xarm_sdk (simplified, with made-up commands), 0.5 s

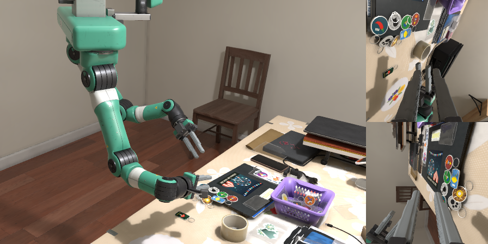R 324 -448 115, 81 49 -31, -26 -16 -95, 25. L 344 -317 166, 15 -90 -41, 57 -27 78, 20. Base. Camera -249 -1538 831, 36 85 -37, 93 -37 6
right.set_servo_cartesian([323.5, -448.2, 115.5, -107.9, 0.2, -58.8])
right.set_gripper_position(263)
left.set_servo_cartesian([344.4, -317.4, 165.7, 117.8, 28.1, 23.1])
left.set_gripper_position(215)
base.move(0.0, 0.0, 0.0)

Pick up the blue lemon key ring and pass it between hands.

right.set_servo_cartesian([323.4, -448.1, 88.2, -107.9, 0.2, -58.8])
left.set_servo_cartesian([344.2, -317.3, 138.7, 117.8, 28.2, 23.2])
base.move(0.0, 0.1, 0.0)
